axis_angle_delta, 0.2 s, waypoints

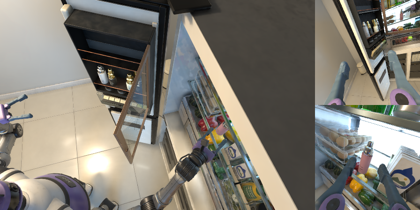R 678 -586 94, 95 -28 -16, -28 -96 0, 58. L 371 285 40, 84 -54 -9, -54 -84 -6, 100. Camera 321 -448 862, 42 19 -89, 49 -87 4

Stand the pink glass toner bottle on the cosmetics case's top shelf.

right position: 3.2 -0.7 -0.6
left position: 0.1 0.0 0.0
